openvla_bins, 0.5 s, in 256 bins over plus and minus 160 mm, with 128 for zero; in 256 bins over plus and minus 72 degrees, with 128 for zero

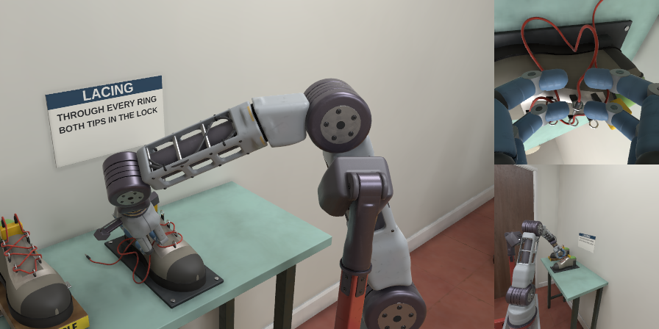R -231 156 1074, -7 52 85, -68 -65 34, 14, tips 19 -15 130, 18 15 131, -18 15 130, -18 -16 131. Base. Camera 697, 2 -91 -41

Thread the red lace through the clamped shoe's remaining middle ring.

136 119 129 106 113 150 29 128 128 128 128 128 128 128 128 128 128 128 128 128 128 128
